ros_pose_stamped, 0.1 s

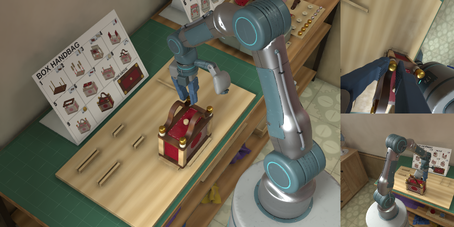R 469 -72 163, -15 -5 -99, -96 -25 16, 20. Camera -260 774 1404, 45 -46 -76, -71 -70 0
pose: {position: {x: 0.4690, y: -0.0721, z: 0.1630}, orientation: {x: 0.788, y: -0.610, z: -0.045, w: 0.067}}
gripper: {position: 0.0201}

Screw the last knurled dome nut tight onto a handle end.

pose: {position: {x: 0.4686, y: -0.0671, z: 0.1629}, orientation: {x: 0.613, y: -0.786, z: -0.061, w: 0.052}}
gripper: {position: 0.0000}
